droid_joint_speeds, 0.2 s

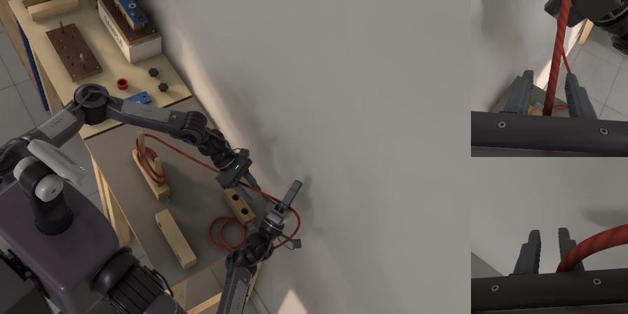R joints 12 45 -36 95 49 17 -43, 622 -304 343, 81 8 59, 58 6 -81, 20. L joints 86 9 -94 71 -36 14 -105, 569 -199 236, 10 -76 -64, -99 -13 0, 36. Torso joints 822. Base. Camera -168 -565 1663, 47 29 -84, 64 -77 10

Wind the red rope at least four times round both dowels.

[0.00, 0.00, 0.00, 0.00, 0.00, 0.00, 0.00, 0.82, 0.00, 0.00, 0.00, 0.00, 0.00, 0.00, 0.00, 0.93, 0.000, 0.000, 0.000, 0.00]
